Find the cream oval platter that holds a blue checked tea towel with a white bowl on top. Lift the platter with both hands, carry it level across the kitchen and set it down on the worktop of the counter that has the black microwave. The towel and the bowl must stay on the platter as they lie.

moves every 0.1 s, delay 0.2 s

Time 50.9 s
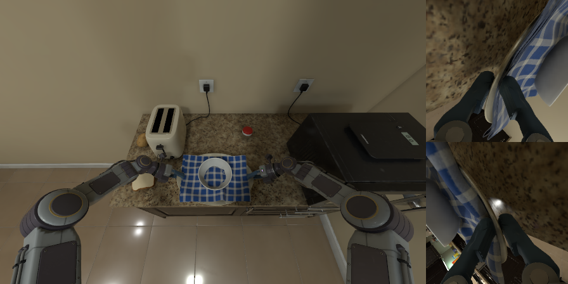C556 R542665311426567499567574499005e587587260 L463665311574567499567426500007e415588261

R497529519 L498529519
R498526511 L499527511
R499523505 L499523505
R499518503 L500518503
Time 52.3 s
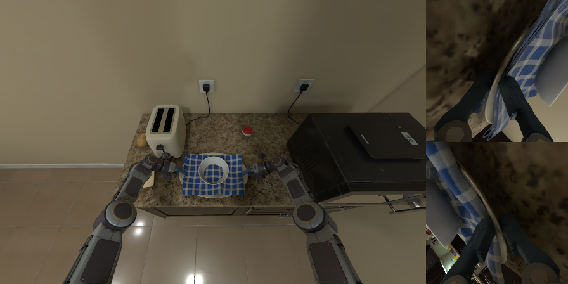C556 R540681320426567500567574499005e572616261 L462681321574567500567426500007e430616261

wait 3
R500501501501500499512 L500502501500499501510
L500502501500499501509
R500501501
hold
L500501500499500501500
hold
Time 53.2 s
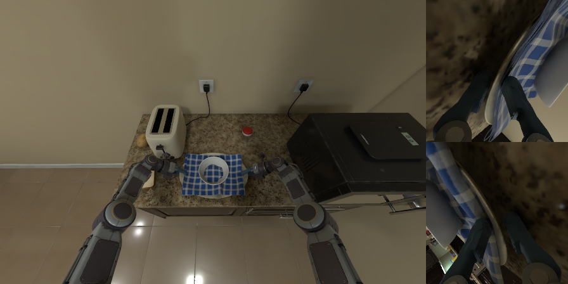C556 R540681321426568501568574499017e572616261 L462681321574567500567426500016e430616261

R502499500 L498499500
R504497500 L494497500
R508495500 L489494500
R512492500 L484492500
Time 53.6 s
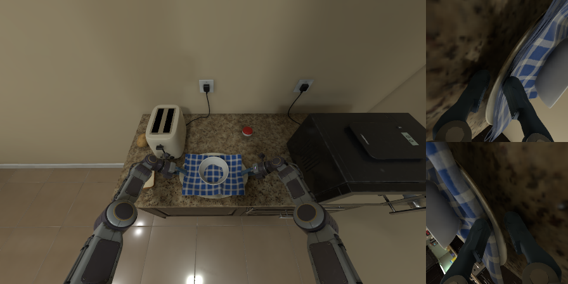C556 R540681321427568501568573499017e572616261 L462681321573568500568427501016e431617261

R516488500 L481487500
R518482498 L479481499
R519472495500499500540 L480471496501500500540
R517461490500499500540 L482461491500500500540
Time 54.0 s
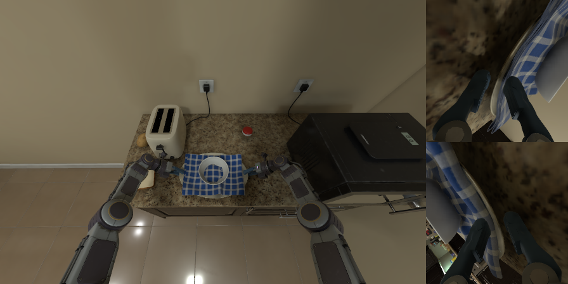C556 R544679321427568501568573499017e575614261 L458679321573568500568427501016e428615261

R514452482500499500540 L486452483500500500540
R510447473499500500540 L491447473499500500540
R506450467499500501540 L495450468499500500540
R503458466499501501540 L498458467499500500535
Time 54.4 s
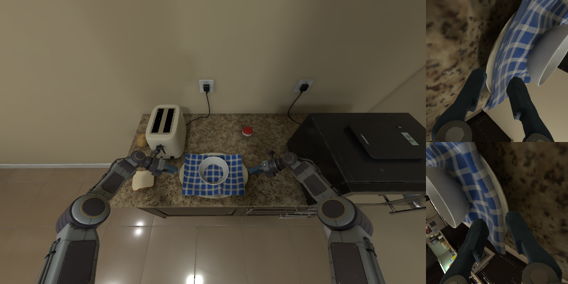C556 R549668318427568501568573500024e584600261 L452668319573568500568427500028e417600261

R501471473 L499470473
R500483483 L500483483
R499493492499499500500
hold
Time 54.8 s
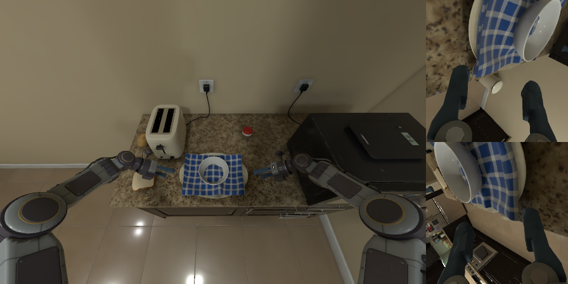C556 R551654309426568502568574499059e591579257 L451654309573568501568427501064e409579256

hold
R500500500
hold
hold
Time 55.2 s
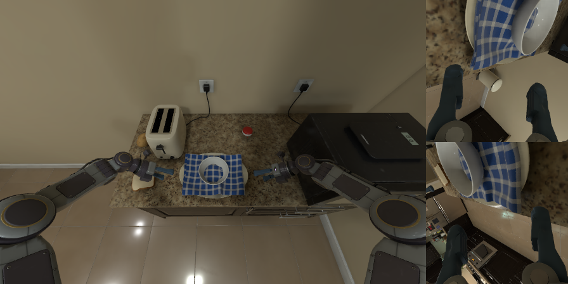C556 R551652307426568501568574499072e592576256 L451652307573568500568427501072e408577255

hold
hold
hold
hold
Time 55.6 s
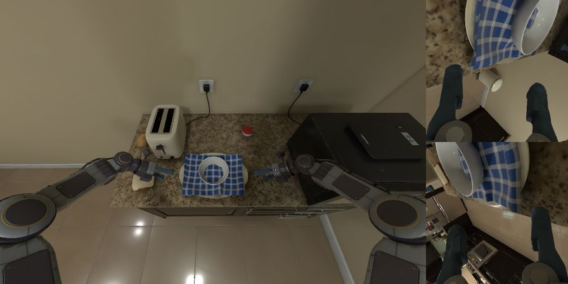C556 R551652307426568500568574499072e591576256 L451652307573568500568427501072e408577255

hold
hold
hold
hold
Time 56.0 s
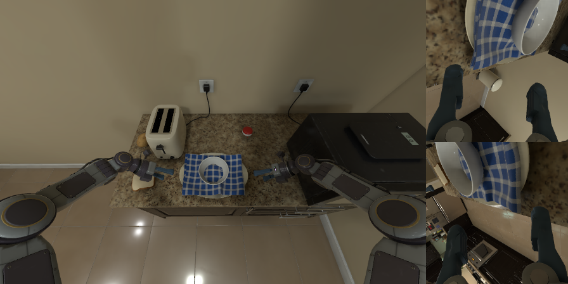C556 R551652307426568500568574499072e591576256 L451652307573568500568427501072e408577255

done
